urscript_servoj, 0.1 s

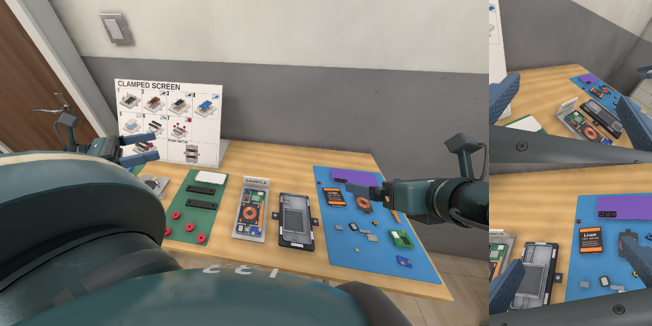R joints 35 21 -27 128 -140 93 14, 466 -67 213, 58 48 -66, 64 -77 -1, 110. L joints -39 20 74 125 126 -73 132, 258 431 250, 87 -49 -7, -48 -86 17, 110. Torso joints 431. Base. Camera 98 45 512, 61 40 -68, 55 -84 0
servoj([0.6165, 0.3748, -0.4711, 2.2377, -2.4396, 1.6261, 0.2426]) # right
rq_move(0) # right
servoj([-0.6803, 0.3558, 1.2845, 2.1779, 2.2003, -1.2665, 2.2979]) # left
rq_move(0) # left
set_torso([0.431])
set_base([0.000, 0.000, 0.0000])

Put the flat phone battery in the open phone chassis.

servoj([0.7016, 0.3404, -0.5799, 2.1461, -2.5124, 1.7096, 0.3779]) # right
